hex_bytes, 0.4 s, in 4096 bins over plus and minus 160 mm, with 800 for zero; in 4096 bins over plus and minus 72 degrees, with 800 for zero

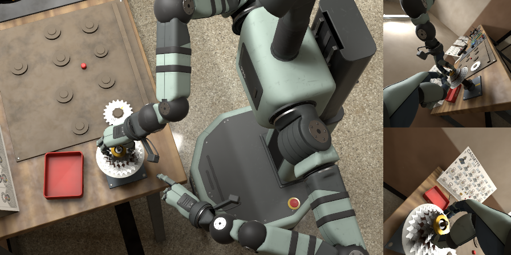R -168 1460 518, 0 100 0, -100 0 -4, 49, tips 13 8 104, 20 70 105, 5 70 105, -8 34 56. L -31 1455 399, -38 88 29, 70 48 -53, 0, tips 27 -65 79, 24 -93 102, 4 -34 54, -8 -32 49. Base. Camera 2453, 1 93 37, 100 -1 0

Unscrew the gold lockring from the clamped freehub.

7FD80E8018008008008158008478008007BE8007FF7C9800800800800800800800800800800FFF800800800800800800800800800800800800800800800
